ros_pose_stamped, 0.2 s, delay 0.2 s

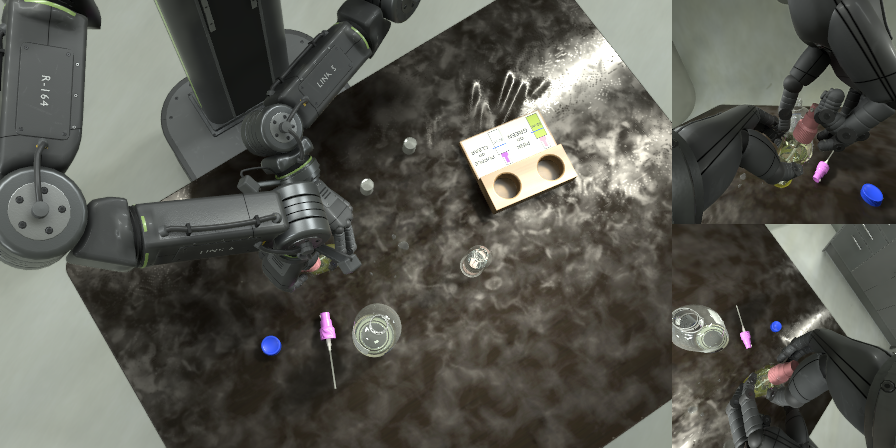R 456 -145 176, -6 46 -89, 15 -87 -46, 35, tips 11 15 105, 20 63 105, 5 63 105, -9 34 52, -18 33 46. L 453 -120 143, 50 -40 -77, -79 -57 -22, 29, tips 13 -15 105, 20 -57 106, 4 -56 105, -9 -36 47, -18 -35 43. Base. Camera 662 -230 1287, -20 13 -97, 54 84 0
right_pose: {position: {x: 0.4558, y: -0.1446, z: 0.1759}, orientation: {x: -0.967, y: -0.082, z: 0.012, w: 0.239}}
right_gripper: {position: 0.0351}
right_thumb: {thumb_x: 0.0111, thumb_y: 0.0154, thumb_z: 0.1046}
right_index: {index_x: 0.0200, index_y: 0.0634, index_z: 0.1053}
right_middle: {middle_x: 0.0054, middle_y: 0.0628, middle_z: 0.1054}
right_ring: {ring_x: -0.0087, ring_y: 0.0342, ring_z: 0.0518}
right_little: {little_x: -0.0185, little_y: 0.0333, little_z: 0.0465}
left_pose: {position: {x: 0.4526, y: -0.1197, z: 0.1435}, orientation: {x: 0.819, y: -0.463, z: 0.334, w: 0.052}}
left_gripper: {position: 0.0288}
left_thumb: {thumb_x: 0.0132, thumb_y: -0.0148, thumb_z: 0.1045}
left_index: {index_x: 0.0203, index_y: -0.0568, index_z: 0.1055}
left_middle: {middle_x: 0.0043, middle_y: -0.0557, middle_z: 0.1053}
left_ring: {ring_x: -0.0086, ring_y: -0.0362, ring_z: 0.0467}
left_little: {little_x: -0.0182, little_y: -0.0348, little_z: 0.0428}
base: {forward: 0.0000, left: 0.0000, turn_left: 0.000}

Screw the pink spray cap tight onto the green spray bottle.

right_pose: {position: {x: 0.4566, y: -0.1500, z: 0.1871}, orientation: {x: -0.965, y: -0.111, z: 0.003, w: 0.238}}
right_gripper: {position: 0.0344}
right_thumb: {thumb_x: 0.0123, thumb_y: 0.0155, thumb_z: 0.1043}
right_index: {index_x: 0.0200, index_y: 0.0624, index_z: 0.1053}
right_middle: {middle_x: 0.0054, middle_y: 0.0622, middle_z: 0.1055}
right_ring: {ring_x: -0.0086, ring_y: 0.0340, ring_z: 0.0548}
right_little: {little_x: -0.0184, little_y: 0.0333, little_z: 0.0491}
left_pose: {position: {x: 0.4527, y: -0.1196, z: 0.1438}, orientation: {x: 0.819, y: -0.463, z: 0.334, w: 0.052}}
left_gripper: {position: 0.0140}
left_thumb: {thumb_x: 0.0167, thumb_y: -0.0473, thumb_z: 0.0941}
left_index: {index_x: 0.0173, index_y: -0.0408, index_z: 0.0995}
left_middle: {middle_x: 0.0043, middle_y: -0.0417, middle_z: 0.0993}
left_ring: {ring_x: -0.0089, ring_y: -0.0356, ring_z: 0.0471}
left_little: {little_x: -0.0179, little_y: -0.0348, little_z: 0.0429}
base: {forward: -0.0001, left: -0.0002, turn_left: 0.000}
